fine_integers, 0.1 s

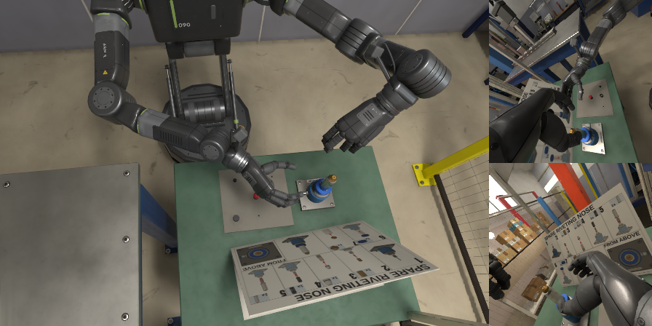R 634 187 188, 4 96 -27, 100 -4 0, 60, tips 15 9 124, 21 84 125, 4 84 125, -13 84 121, -28 87 109. L 569 291 275, 2 -2 -100, -39 92 -2, 44, tips 15 -18 124, 23 -76 125, 6 -76 125, -10 -40 66, -22 -39 60. Base. Camera 825 -33 911, -33 13 -93, 17 98 7
63383,18719,18826,-14409,-13905,-10918,6032,1477,894,12398,2117,8420,12501,383,8433,12505,-1298,8449,12128,-2766,8660,10945,56901,29067,27538,-6301,30640,-314,4357,1493,-1762,12380,2349,-7588,12519,621,-7650,12495,-969,-3970,6555,-2159,-3890,5962,0,0,0

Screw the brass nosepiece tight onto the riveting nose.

done
